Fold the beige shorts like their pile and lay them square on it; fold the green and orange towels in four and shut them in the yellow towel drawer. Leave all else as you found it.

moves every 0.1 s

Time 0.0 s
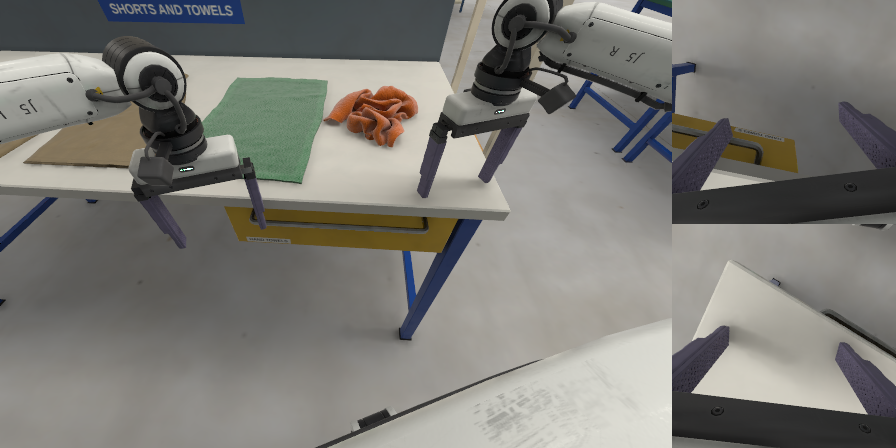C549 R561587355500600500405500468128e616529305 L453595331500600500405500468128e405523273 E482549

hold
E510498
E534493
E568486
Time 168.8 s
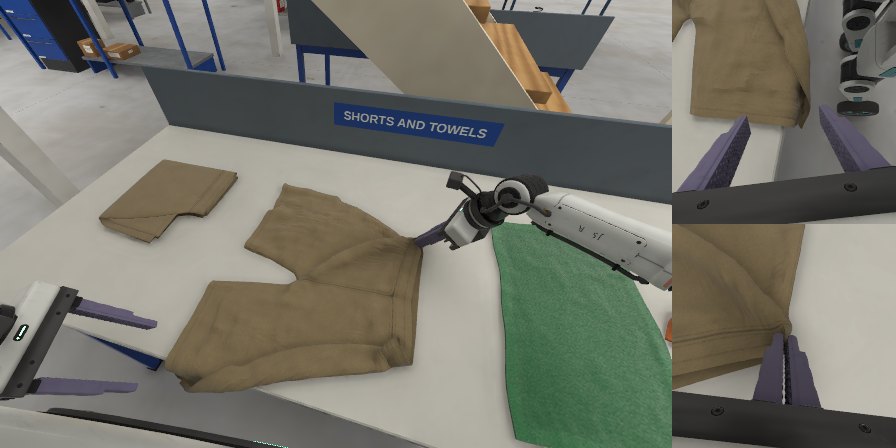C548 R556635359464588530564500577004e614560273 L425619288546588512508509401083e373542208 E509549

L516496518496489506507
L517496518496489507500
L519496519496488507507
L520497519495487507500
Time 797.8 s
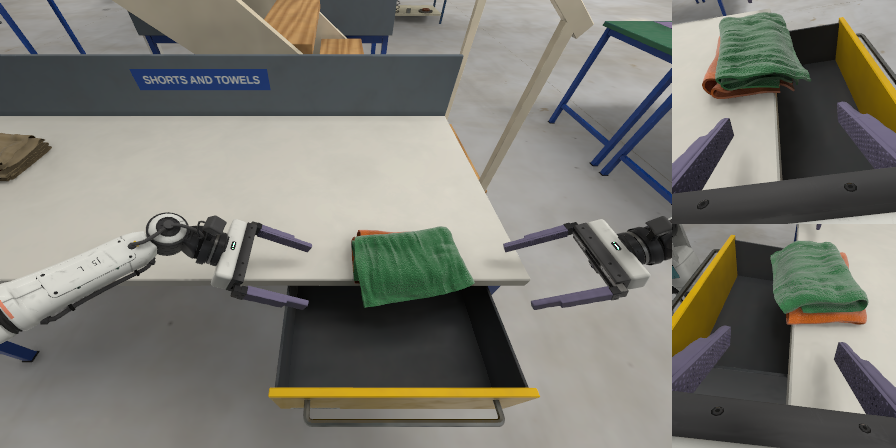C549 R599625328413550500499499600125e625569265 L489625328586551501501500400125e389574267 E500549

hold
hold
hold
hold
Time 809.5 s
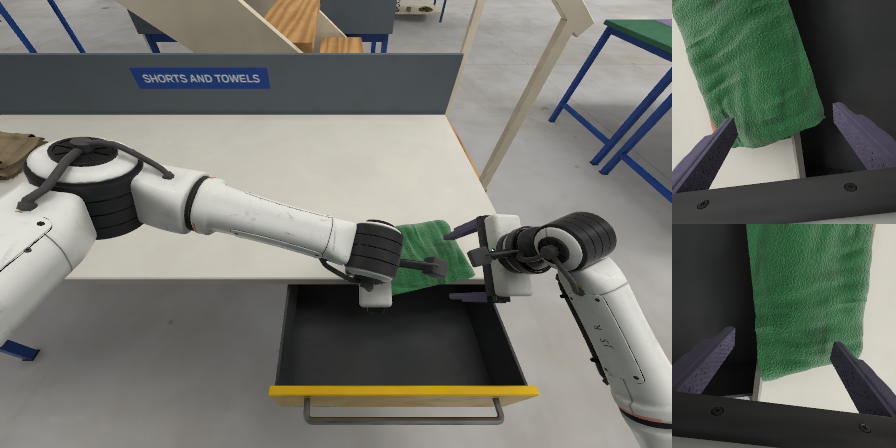C549 R566626334484589542499457590115e603600243 L524625328513590542501542409115e443545305 E500549

R505503494506499502492 L505503493506499501492
R506504493508499502500 L507504491507499502500
R505504494508498502486 L507504492508499502491
R505504495509498502500 L506505492509498503500
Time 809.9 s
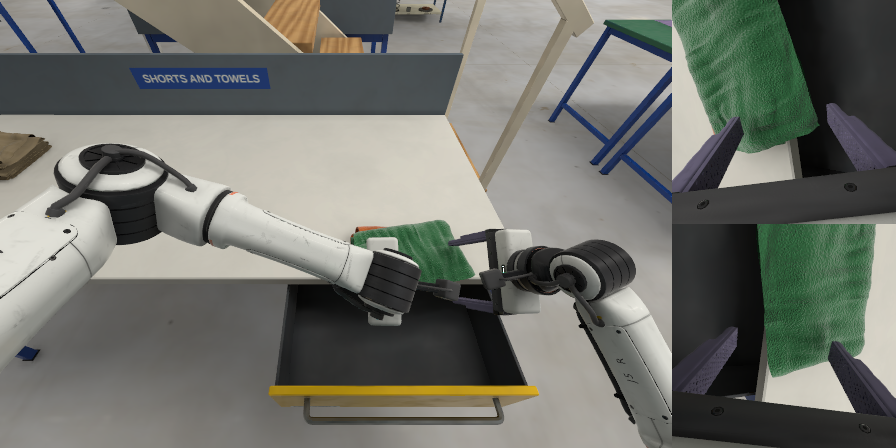C549 R569628331481584551499448585101e605600232 L527627325510585551501551414101e449547305 E500549

R505505495510498503493 L506506492510498503493
R503505497511498503500 L504507495511498503500e523504496
R502506499512499502493 L502507498512498502493e522506495
R501507502514500501500 L501509500513499501500
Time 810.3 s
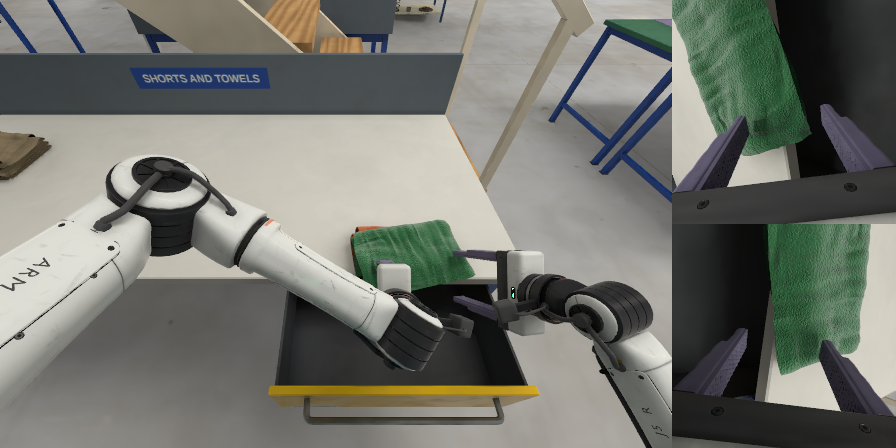C549 R570630330476574563499435576087e605599217 L528630323505576565501565424087e459550303 E500549

R500507504514500501500 L500510502513500501500
R500504508510500500500e489501485 L500506509510500500500
R501500513507500500495e492504499 L500501514506500500494
R500498514504500500500e496504507 L500498516503500500500
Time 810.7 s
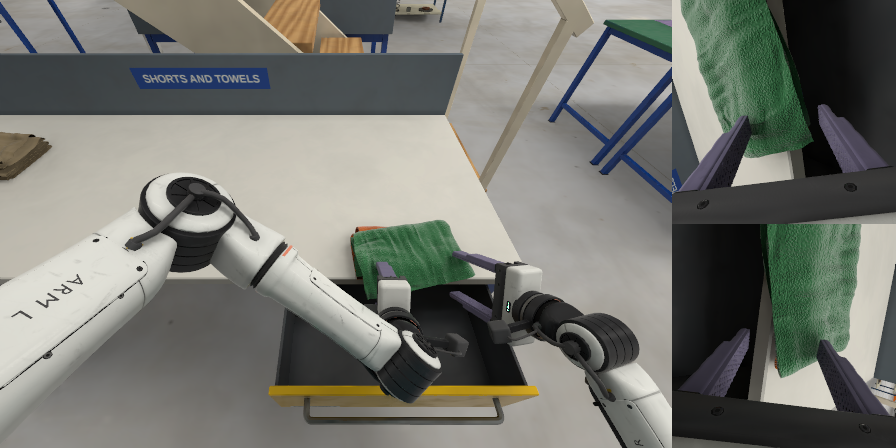C549 R570631333476563574499423564082e601600210 L528632327504566575501575434081e464553301 E500549

R500496511502500500489 L500495513502500500490
R500490506 L500489506
R500487501500500500487 L500484499500500500487
R500487500 L500483497
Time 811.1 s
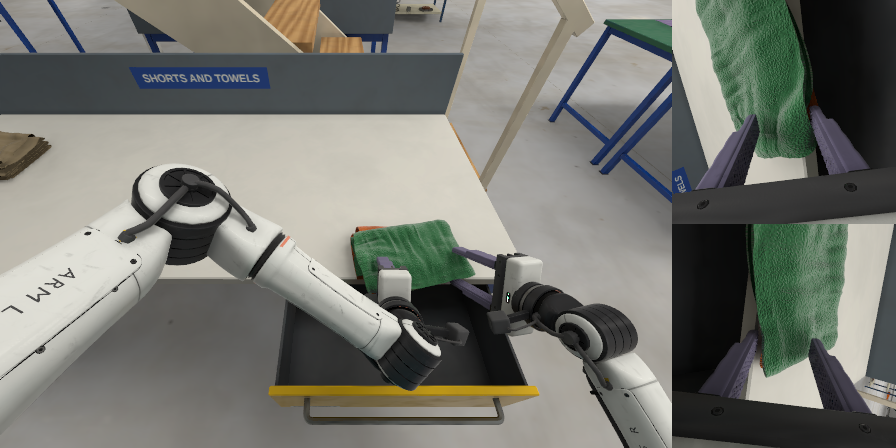C549 R570628336475561575499422563058e601600213 L529628329504564577501577436058e463551302 E500549

R500489501500500500482 L500485497500500500482
R500494502
R500499503 L500499500
hold
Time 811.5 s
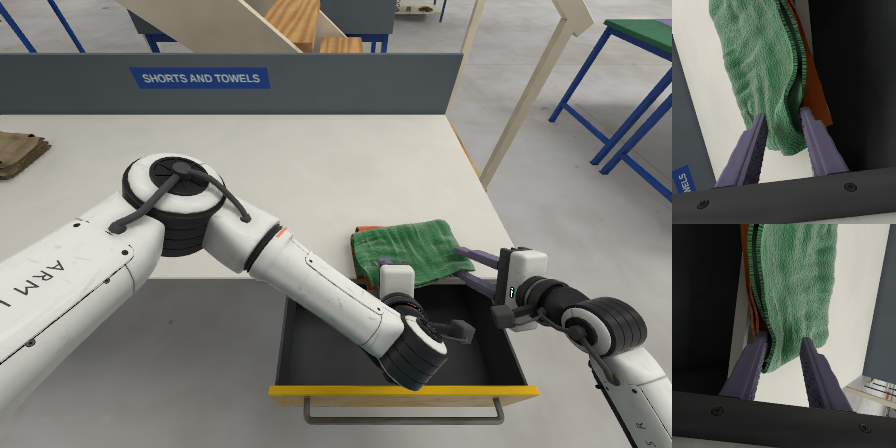C549 R570625337475561575499422563040e602600214 L529624329505564576501577436040e463548303 E500549

hold
hold
R500502500500500500490 L500501498500500500490
R500503500500500500480 L500503497500500500480
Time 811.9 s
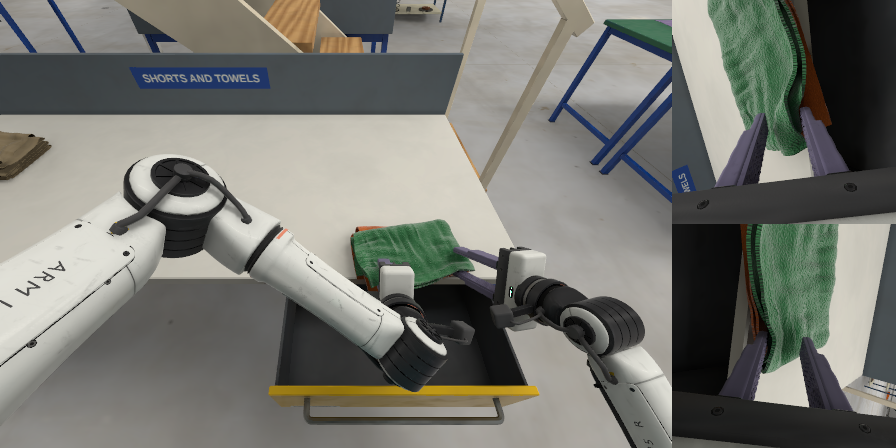C549 R570626337475561575499422563040e602600214 L529625328505564576501577436040e463549302 E500549

R500503499 L500504496
R500503498500500500471 L500503496500500500471
R500503498 L500503496
R500503498500500500479 L500504496500500500490
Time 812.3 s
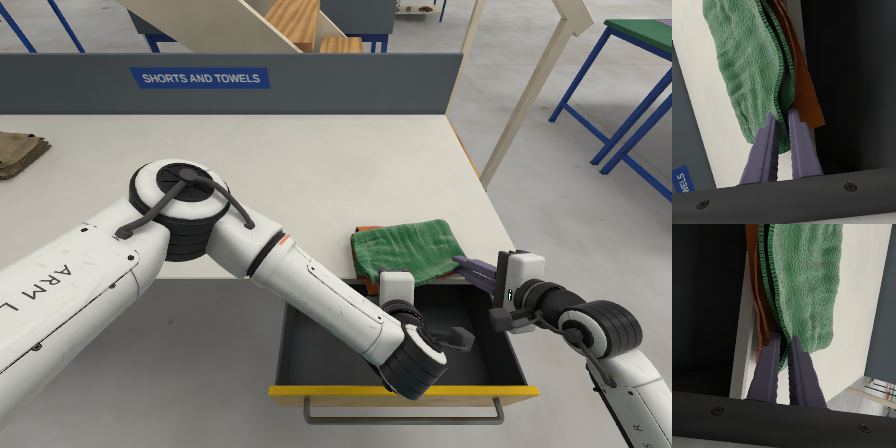C549 R570627336475561575499422563005e602600213 L529626327505564577501577436012e464550302 E500549

R500503498 L500504497500500500494
L500502499500500500494
L500501500500500500494
R500500500
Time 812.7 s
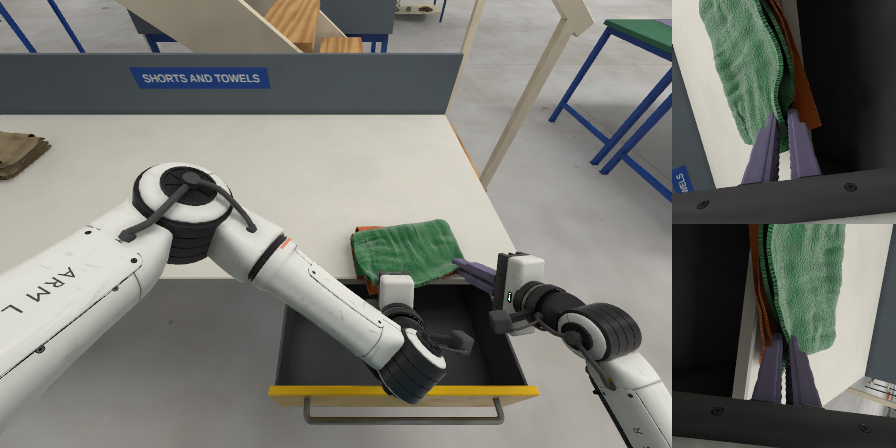C549 R570628336475561575499422563005e602600213 L529627326505564577501577436009e464551302 E500549

L500500499500500500495
L500500499500500500495
L500500500500500500495
hold
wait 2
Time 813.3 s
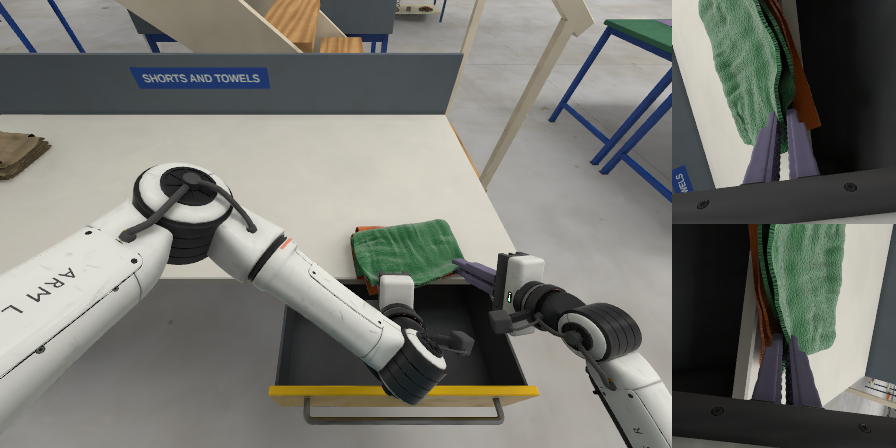C549 R570628336475561575499422563005e602600213 L529627326505564577501577436009e464551302 E500549

R500497501 L500496501
R500493502 L500492502
R500489503 L500490503
R500487503 L500488504
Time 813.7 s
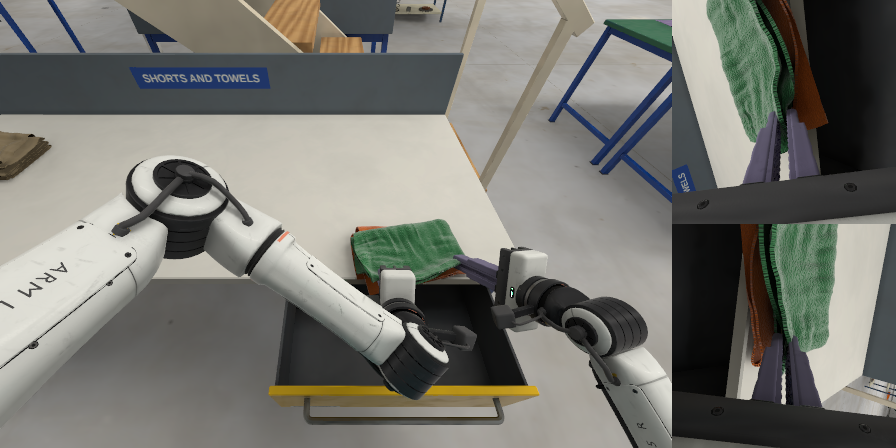C549 R570624337475561575499423563005e602600214 L529624327505564576501576436009e463549302 E500549

R500487503 L500487504
R500487504 L499487504
R500489504 L500489503
R500492502 L500491503
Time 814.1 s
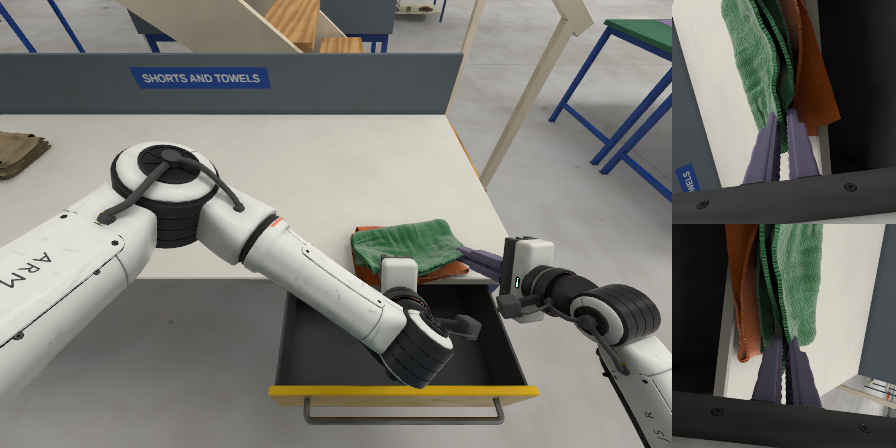C549 R570619338475561575499423563005e604600217 L529619328505564576501576436009e462546303 E500549

R500495501
hold
L500500500
hold
R500501500 L500501500
R500505499 L500505498
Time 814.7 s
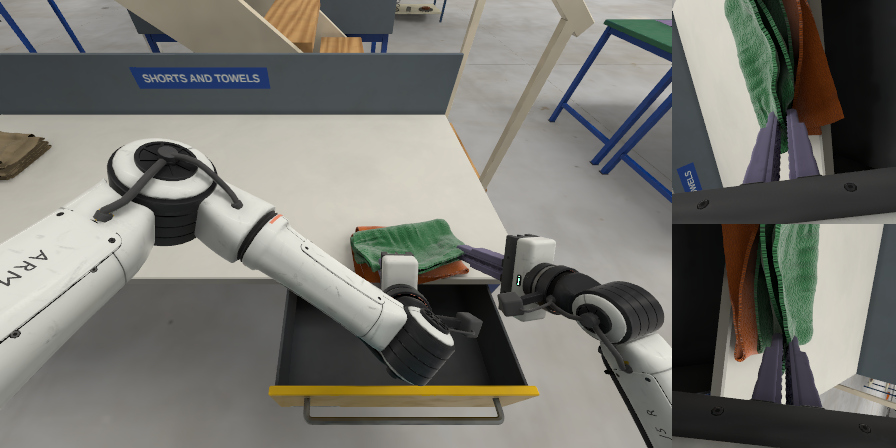C549 R570618338475561575499422563005e604600218 L529618329505564577501577436009e462545303 E500549

R499510497 L500511497
R499514496 L500516496
R500516495 L500518495
R501515496e493502491 L500518495
